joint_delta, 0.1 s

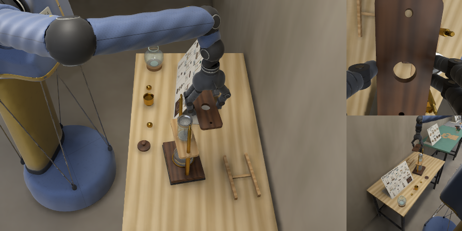R joints 119 32 -122 95 -72 22 -55, 825 -225 374, 0 0 -100, -91 -41 0, 74, tips 0 -48 176, 15 48 178, -15 48 178. Torso joints 732. Base. Camera 924 -1182 1421, -15 64 -75, 97 23 1

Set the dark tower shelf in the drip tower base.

R502508502516499495508485t500527495i500478497m500479497 B500500500
